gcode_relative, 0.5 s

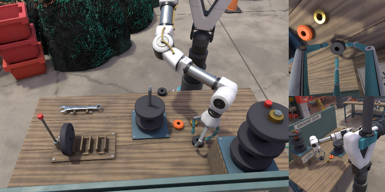R 608 88 37, 5 -15 -99, 65 76 -8, 68, tips 0 -41 200, 35 21 200, -35 20 200. Base. Camera 1242 7 971, -65 -20 -73, -28 96 -1

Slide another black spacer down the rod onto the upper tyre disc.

G91 G1 X-0.1 Y-0.1 Z-10.7 A0.0 B0.0 C0.0 S68.2
M100 (thumb) 0.0 1.6 0.0
M100 (index) -1.1 -1.1 0.0
M100 (middle) 1.8 -0.3 0.0
